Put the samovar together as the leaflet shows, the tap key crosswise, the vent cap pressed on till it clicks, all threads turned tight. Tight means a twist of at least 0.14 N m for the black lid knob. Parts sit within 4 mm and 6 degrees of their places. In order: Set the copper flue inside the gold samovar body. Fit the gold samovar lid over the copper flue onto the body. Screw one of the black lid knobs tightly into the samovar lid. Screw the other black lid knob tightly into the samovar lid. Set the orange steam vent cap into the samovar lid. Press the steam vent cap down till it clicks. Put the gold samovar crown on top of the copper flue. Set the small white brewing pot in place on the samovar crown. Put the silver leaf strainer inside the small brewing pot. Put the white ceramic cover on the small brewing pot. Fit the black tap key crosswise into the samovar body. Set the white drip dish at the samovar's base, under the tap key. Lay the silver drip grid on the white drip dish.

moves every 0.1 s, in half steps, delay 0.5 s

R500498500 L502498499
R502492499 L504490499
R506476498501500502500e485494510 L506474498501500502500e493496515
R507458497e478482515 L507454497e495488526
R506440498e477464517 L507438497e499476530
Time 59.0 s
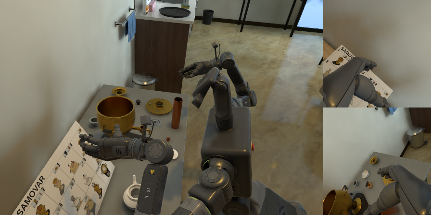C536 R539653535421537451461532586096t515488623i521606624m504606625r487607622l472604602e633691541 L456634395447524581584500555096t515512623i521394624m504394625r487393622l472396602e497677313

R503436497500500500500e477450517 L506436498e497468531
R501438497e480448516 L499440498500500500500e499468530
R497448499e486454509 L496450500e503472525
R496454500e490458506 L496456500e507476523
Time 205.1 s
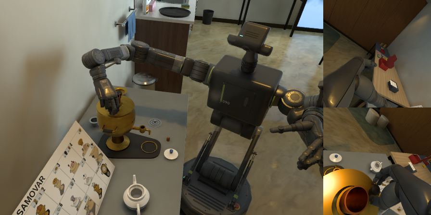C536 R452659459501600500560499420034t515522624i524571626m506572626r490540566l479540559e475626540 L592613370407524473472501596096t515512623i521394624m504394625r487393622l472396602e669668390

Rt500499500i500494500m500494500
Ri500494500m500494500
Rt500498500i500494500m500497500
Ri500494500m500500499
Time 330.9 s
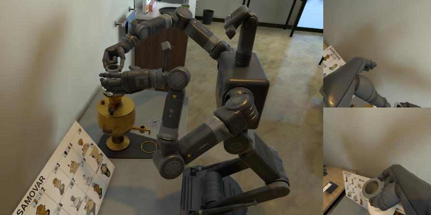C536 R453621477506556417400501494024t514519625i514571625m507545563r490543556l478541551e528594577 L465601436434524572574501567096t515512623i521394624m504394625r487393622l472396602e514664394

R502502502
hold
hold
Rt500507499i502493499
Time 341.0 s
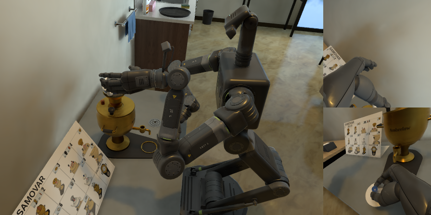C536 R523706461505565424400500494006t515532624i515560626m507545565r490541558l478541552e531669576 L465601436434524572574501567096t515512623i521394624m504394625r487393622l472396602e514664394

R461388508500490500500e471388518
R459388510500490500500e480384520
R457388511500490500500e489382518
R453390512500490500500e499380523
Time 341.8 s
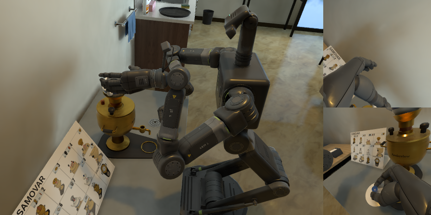C536 R512678463511565425401500485006t515532624i515560626m507545564r490541558l478541552e523639582 L465601436434524572574501567096t515512623i521394624m504394625r487393622l472396602e514664394

R442396514500490500500
R438398515500490500500
R432400516500492500500
R430402516500492500500
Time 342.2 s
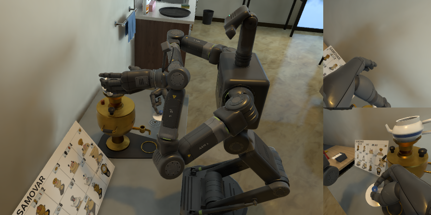C536 R503657465516565426402500479006t515532624i515560626m507545564r490541558l478541552e525617585 L465601436434524572574501567096t515512623i521394624m504394625r487393622l472396602e514664394

R426408517500490500500
R424414518500490500500
R416424519498490500500
R408434521498490500500
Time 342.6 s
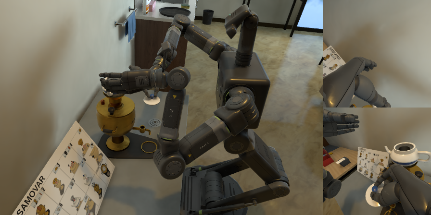C536 R491638468520565427404500473006t515532624i515560626m507545564r490541558l478541552e530599584 L465601436434524572574501567096t515512623i521394624m504394625r487393622l472396602e514664394

R404460520500490500500
R410484518500492500500
R422510518500494500500
R440522516498496500500
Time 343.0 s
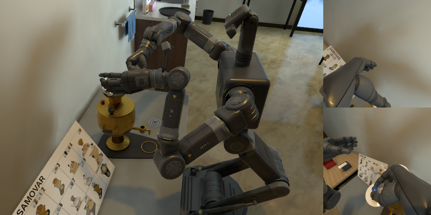C536 R477621471524565428405500468006t515532624i515560626m507545564r490541558l478541552e527602581 L465601436434524572574501568096t515512623i521394624m504394625r487393622l472396602e514664394

R467518511
hold
R502498502500500502500
hold
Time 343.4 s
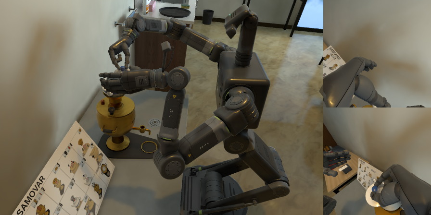C536 R459615474529565430408500462006t515532624i515560626m507545564r490541558l478541552e519608571 L465601436434524572574500568096t515512623i521394624m504394625r487393622l472396602e514664394

R502498502
hold
R500504502e500498500
R502514502e501504504
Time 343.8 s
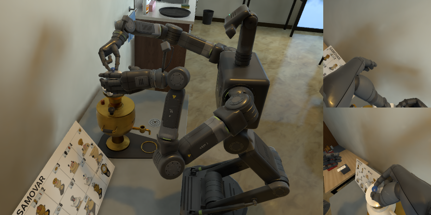C536 R453618476530564430408500460006t515532624i515560626m507545564r490541558l478541552e518611569 L465601436434524572574501567096t515512623i521394624m504394625r487393622l472396602e514664394

R503520504e499508504
R503520504e499510504
R503516504
R502516502
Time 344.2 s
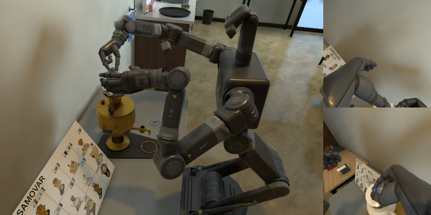C536 R453618476530565430408500460006t515532624i515560626m507545564r490541558l478541552e518611569 L465601436434524572574501567096t515512623i521394624m504394625r487393622l472396602e514664394

R502512502
hold
hold
hold
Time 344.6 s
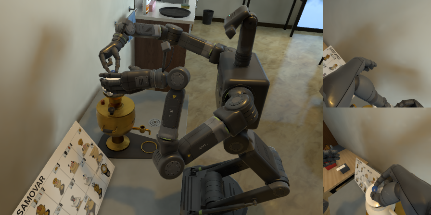C536 R453622476530565430408500460006t515532624i515560626m507545564r490541558l478541552e518613570 L465601436434524572574500567096t515512623i521394624m504394625r487393622l472396602e514664394

Rt500504499i500496499
Rt499500500i500499500
Rt500499500i500501500
Rt500498500i500502500
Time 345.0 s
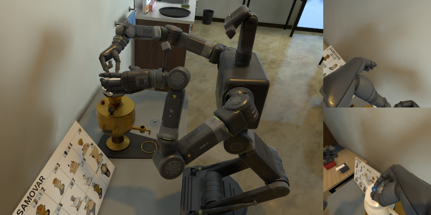C536 R453624476530565430408500460007t515531625i515560626m507545564r490541558l478541552e518614570 L465601436434524572574501567096t515512623i521394624m504394625r487393622l472396602e514664394

Rt500498500i500502500
Rt500497500i499503500
Rt500493500i499509500m500500502r500500502l500499502
Rt500495500
Ri500506499m500499507r500499506l501498504
hold
Rm499500504r500499505l500500502
Rm499500502r500500502l500500502
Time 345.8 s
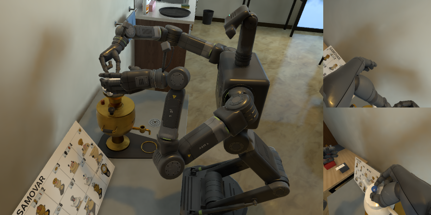C536 R453624476530565430408500460011t515528625i515563626m507545564r490541558l478541552e518614570 L465601436434524572574500567096t515512623i521394624m504394625r487393622l472396602e514664394

R501492506m500500502r500500502
R497484515m500500502l501499503
R491472526m500500502l500500502
R486462540i500499500l500500501
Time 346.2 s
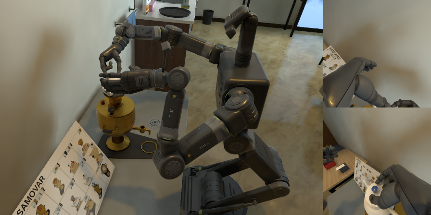C536 R453624476530565430408500460019t515524625i515571625m507543571r490540563l479539556e518614570 L465601436434524572574501567096t515512623i521394624m504394625r487393622l472396602e514664394

R482450551
R478444560m500500501
R482450553
R490472531
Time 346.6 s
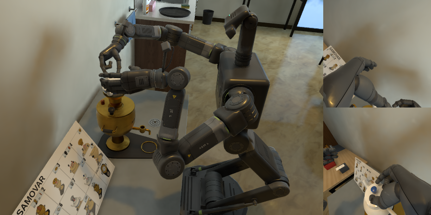C536 R452622478530565430408500460019t515523625i515571625m506543573r490540566l479539559e518613570 L465601436434524572574501567096t515512623i521394624m504394625r487393622l472396602e514664394

hold
hold
hold
R504498501
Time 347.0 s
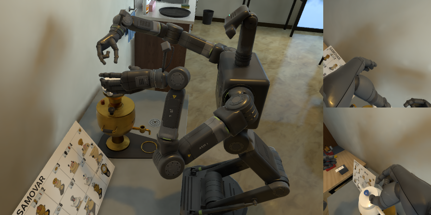C536 R447613488530565430408500460019t515523625i515571625m506543574r490540566l478539559e518610570 L465601436434524572574501567096t515512623i521394624m504394625r487393622l472396602e514664394

hold
R505510513
R507534533498502498500
R510562557496504499500e521538561
R513580573496506499500
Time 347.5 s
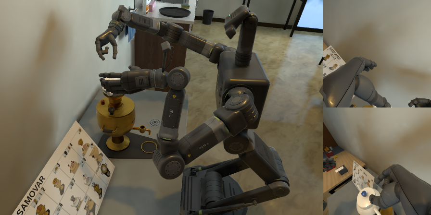C536 R447612489530565430408500460019t515523625i515571625m506543574r490540566l478539559e518610569 L465601436434524572574501567096t515512623i521394624m504394625r487393622l472396602e514664394

R514590581496508499500
R516592580495508497500
R518592578495508497500
R518594576496506499500
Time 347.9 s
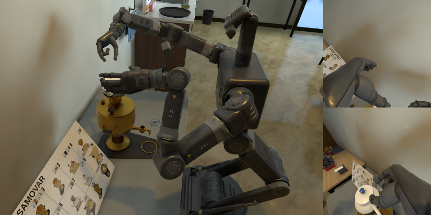C536 R448617494530564429408500461019t515523625i515571625m506543574r490540566l478539559e520613575 L465601436434524572574500567096t515512623i521394624m504394625r487393622l472396602e514664394

R517594572496506499500e545556550
R517598572496506499500e544552544
R516598568496508499500e543550538
R516602566495508497500e541556532
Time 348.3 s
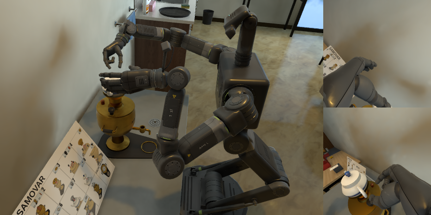C536 R450635509527561426406500466019t515523625i515571625m506543574r490540566l478539559e527625589 L465600436434524572574501567096t515512623i521394624m504394625r487393622l472396602e514664394

R514600560494506499500e540556525
R514606558494506499500
R515606552496506499500
R514610550496508499500
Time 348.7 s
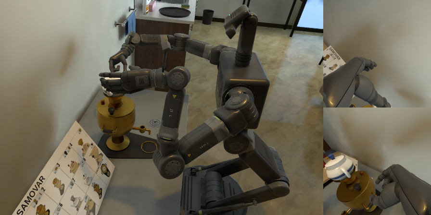C536 R453654522524559423404500471019t515523625i515571625m506543574r490540566l478539559e536635598 L465600436434524572574501567096t515512623i521394624m504394625r487393622l472396602e514664394

R513610544496508499500
R512614540496508499500e522554496
R513610532496506499500e514550489
R512602528496506499500
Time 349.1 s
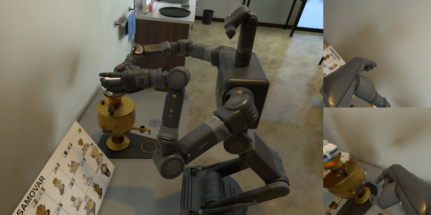C536 R455674533521556420403500475019t515523625i515571625m506543574r490540566l478539559e543646602 L465600436434524572574501567096t515512623i521394624m504394625r487393622l472396602e514664394

R508576519
R506542509
R502510502500502500500
hold
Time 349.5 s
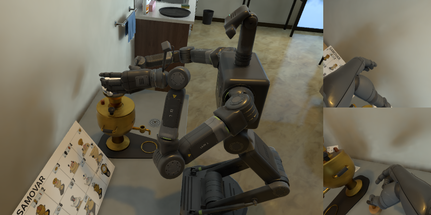C536 R457695541517553417402500480019t515523625i515571625m506543574r490540566l478539559e547656602 L465600436434524572574501567096t515512623i521394624m504394625r487393622l472396602e514664394

hold
hold
hold
R502496498
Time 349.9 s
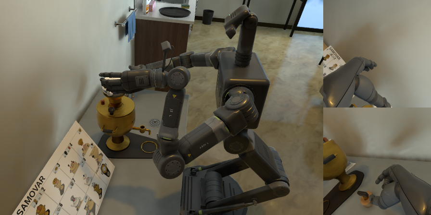C536 R458705544516552416402500481019t515523625i515571625m506543574r490540566l478539559e548662599 L465600436434524572574501567096t515512623i521394624m504394625r487393622l472396602e514664394

R502494498
hold
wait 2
R507512474
R510528451
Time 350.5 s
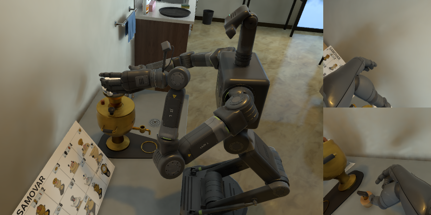C536 R458705544516552416402500482019t515523625i515571625m506543574r490540566l478539559e548662600 L465600436434524572574501567096t515512623i521394624m504394625r487393622l472396602e514664394

R515538436500498500500
R513532442
R511526453
R507520464t500504500i500498500
R507516472t500506500i500496500e494506493
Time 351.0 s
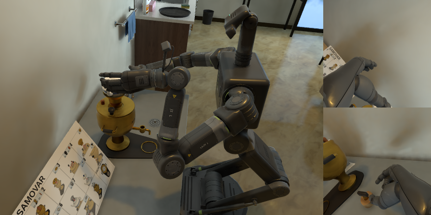C536 R459706541516552416402500482019t515523625i515571625m506543574r490540566l478539559e549663599 L465600436434524572574501567096t515512623i521394624m504394625r487393622l472396602e514664394

R506510480i500496500
Ri500496500
Rt500503499i500498500l501500500
R502498500t501507498i501494499m500500498r500500499l501500499
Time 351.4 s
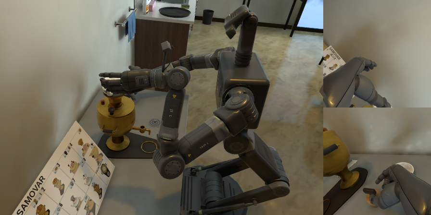C536 R461713531516552416402500481019t515523625i515570625m506543574r490540566l478539559e548667596 L465601436434524572574501567096t515512623i521394624m504394625r487393622l472396602e514664394

Rt500504500i500496500m500501500r501500500l501500500
Ri500496500r500500501
Rt499501501i499498501m500500501r500500501l500500501
Rt499504500i500496500
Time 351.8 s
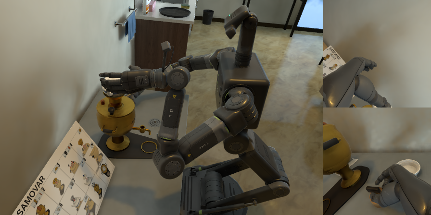C536 R461715528516552416402500481011t515529625i515566625m506543574r490540566l478539559e548667596 L465601436434524572574501567096t515512623i521394624m504394625r487393622l472396602e514664394

Rt500505500i501495500
Rt500505500i501494500
Rt501503499i501496499r500500499
Rt501508497i501491497m500500498r500500498l500500498
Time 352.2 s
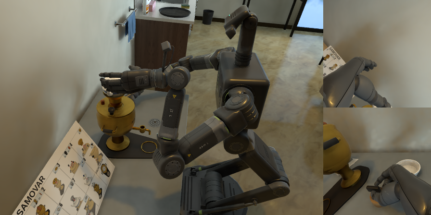C536 R461715528516552416402500481005t515533624i516562625m506544574r490540566l479539559e548668596 L465600436434524572574501567096t515512623i521394624m504394625r487393622l472396602e514664394

Rt502514494i502487494m500500497r500500497
Rt502515495i502487495m500500497r500500497l501500497
Rt501516495i502486495m500500497r500500497
Rt501515495m500500497r500500497l501501497
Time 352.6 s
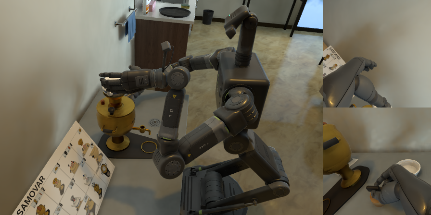C536 R461715528516552416402500481001t515536625i516559626m506543574r490540566l479539560e548668596 L465600436434524572574501567096t515512623i521394624m504394625r487393622l472396602e514664394

R502492500m500500497r500500497
R502482500t502514495m500500497r500500497l500500498
R502468500m500500497r500500497l500500498
R502454500
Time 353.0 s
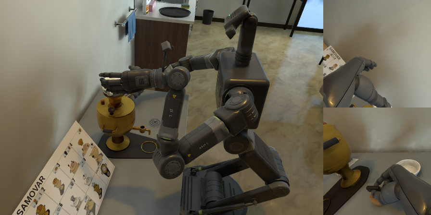C536 R461715528516552416402500481000t515536624i516558625m506544571r490540563l479539557e548668596 L465601436434524572574501567096t515512623i521394624m504394625r487393622l472396602e514664394

R502440500m500500497r500501498l500501498
R500430500
R502440500
R502464500m500501498r499501499l500501499
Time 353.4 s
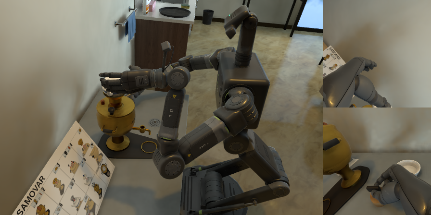C536 R461713528516552416402500481000t515537624i516558626m507544568r490540560l479540554e548666597 L465601436434524572574501567096t515512623i521394624m504394625r487393622l472396602e514664394

hold
hold
Rr500501499
R504494497
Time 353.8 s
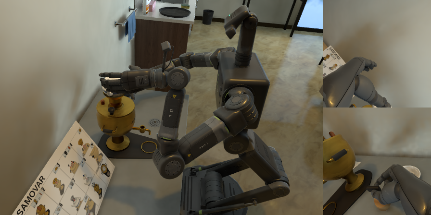C536 R461702528516552416402500481000t515537624i516558626m507544565r490541558l479541552e548660600 L465600436434524572574501567096t515512623i521394624m504394625r487393622l472396602e514664394

R512470489498502500500e505478513
R523442481500506500500
R533416471500508500500
R540406465500508500500
R543402459500508500500
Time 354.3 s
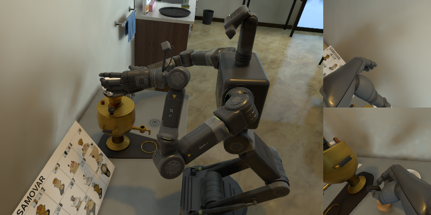C536 R461700528516552416402500481000t515537624i516558626m507545563r490542557l478542551e548660601 L465601436434524572574501567096t515512623i521394624m504394625r487393622l472396602e514664394

R544404456500510500500
R544412454500510500500e499402515
R541420453500508500500e491388504
R536434456500508500500e487382495
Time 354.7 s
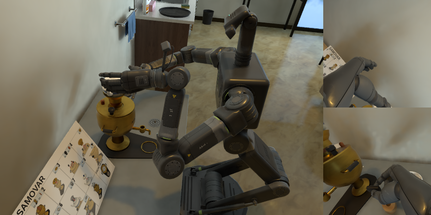C536 R465689524513552415401500485000t515537624i516558626m507545563r490542556l478542551e551650606 L465600436434524572574501567096t515512623i521394624m504394625r487393622l472396602e514664394

R531450463e485402489
R527464470e497458495
R523470473500504498500e502512502
R519472474e503538505
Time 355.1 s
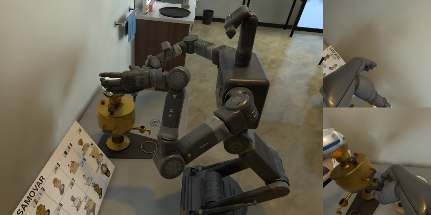C536 R473672516507552415400500491000t515537624i516558626m507545563r490542556l478542551e551632610 L465600436434524572574501567096t515512623i521394624m504394625r487393622l472396602e514664394

R522470467500506500500
R531466443500508500500
R540466418500510500500
R542482404498512500500
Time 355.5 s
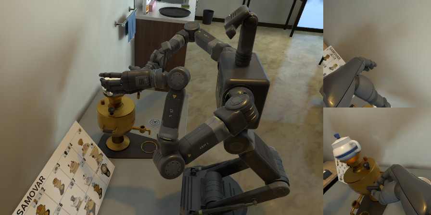C536 R478664509505552415400500494000t515537624i516558626m507545563r490542556l478542551e550621609 L465601436434524572574501567096t515512623i521394624m504394625r487393622l472396602e514664394

R533506401498514500500
R520538406498514500500
R509560416498514500500e440580428
R499572437500512500500
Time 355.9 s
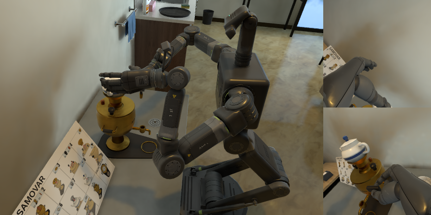C536 R483658501502552415400500498000t515537624i516559626m507545563r490542556l478542551e547629608 L465600436434524572574501567096t515512623i521394624m504394625r487393622l472396602e514664394

R495572454500510502500
R494568469500510502500
R494554481
R496530491500504500500
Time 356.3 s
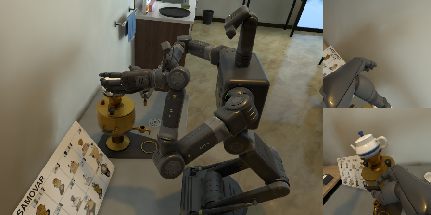C536 R488661483494552415400500507000t515537624i516559626m507545563r490542556l478542551e535643596 L465601436434524572574501568096t515512623i521394624m504394625r487393622l472396602e514664394

R500510498500502500500
hold
hold
hold
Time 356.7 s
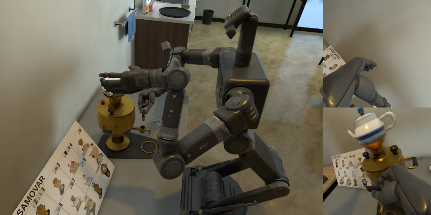C536 R486675474488552415401500514000t515537624i516559626m507545563r490542556l478542551e532656587 L465601436434524572574501567096t515512623i521394624m504394625r487393622l472396602e514664394

hold
R500498502
R501498504
Re498492502
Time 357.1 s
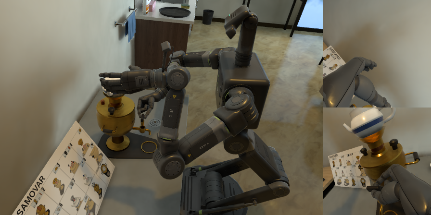C536 R486677473487552415401500515000t515537624i516559626m507545563r490542556l478542551e532657587 L465601436434524572574501567096t515512623i521394624m504394625r487393622l472396602e514664394

hold
Rt503514495r500501499
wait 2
R504506501500504500500
R504516501500506500500
R506520501500506500500
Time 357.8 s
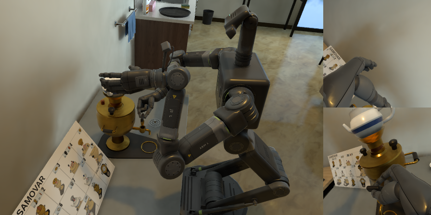C536 R486678474487552415401500515000t515537624i516559626m507545563r490542556l478542551e532656587 L465601436434524572574501567096t515512623i521394624m504394625r487393622l472396602e514664394

R502518502
R502516502
R502516502
R502514500
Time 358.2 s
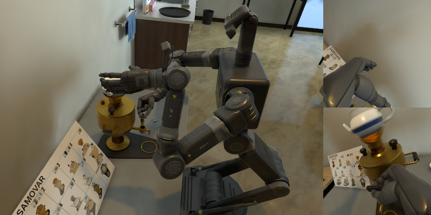C536 R486678474486552416401500516000t515537624i516559626m507545563r490543556l478542551e532658587 L465601436434524572574501567096t515512623i521394624m504394625r487393622l472396602e514664394

R502514500
R502510502
R502504502
hold
